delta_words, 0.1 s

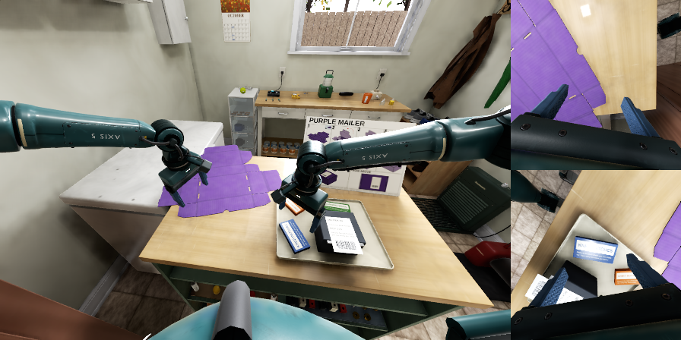R 122 420 307, 0 100 1, -70 -1 72, 100. L -197 392 379, 5 99 9, -54 10 -84, 90. Base. Camera 541, 0 62 78, 100 0 0

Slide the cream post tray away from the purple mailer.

R left 22 up 1 away 17 cw 21 L right 1 down 8 away 24 tipaway 2 ccw 22 tipright 3 B500500500
